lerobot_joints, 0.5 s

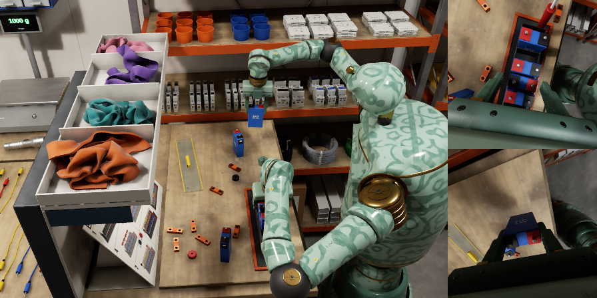R joints 127 55 -111 97 -110 107 -98, 514 -323 170, 3 0 -100, -97 -22 -2, 58. L joints 79 53 -59 137 120 -104 41, 383 137 132, 12 -36 -92, -94 -33 0, 72. Torso joints 276. Base. Camera 266 1084 1077, 21 -77 -61, -97 -25 -2
{"right_j1.pos": 126.6, "right_j2.pos": 55.3, "right_j3.pos": -110.9, "right_j4.pos": 97.2, "right_j5.pos": -110.4, "right_j6.pos": 107.1, "right_j7.pos": -97.9, "right_grip.pos": 53, "left_j1.pos": 78.9, "left_j2.pos": 53.4, "left_j3.pos": -59.3, "left_j4.pos": 136.6, "left_j5.pos": 120.0, "left_j6.pos": -103.6, "left_j7.pos": 41.3, "left_grip.pos": 65, "t1.pos": 275.7, "forward.pos": 0.0, "left.pos": 0.0, "turn_left.pos": 0.0}

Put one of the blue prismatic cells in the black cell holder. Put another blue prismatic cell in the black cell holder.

{"right_j1.pos": 130.2, "right_j2.pos": 44.3, "right_j3.pos": -101.5, "right_j4.pos": 105.6, "right_j5.pos": -105.7, "right_j6.pos": 110.9, "right_j7.pos": -80.7, "right_grip.pos": 43, "left_j1.pos": 96.5, "left_j2.pos": 54.3, "left_j3.pos": -69.1, "left_j4.pos": 127.4, "left_j5.pos": 130.8, "left_j6.pos": -116.0, "left_j7.pos": 72.8, "left_grip.pos": 71, "t1.pos": 276.0, "forward.pos": 0.0, "left.pos": 0.1, "turn_left.pos": 0.0}
